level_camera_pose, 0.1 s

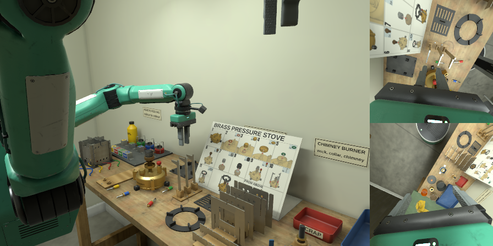R 148 -53 429, 0 100 0, 10 0 100, 110. L -15 330 1036, 0 100 -2, -66 -1 -75, 24. Base. Camera 548, -1 23 97, 100 4 0
R537487357500600500510500600110 L496582509500600498434499425024 B500500500

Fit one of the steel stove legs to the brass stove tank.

L503585506500600499427499432024
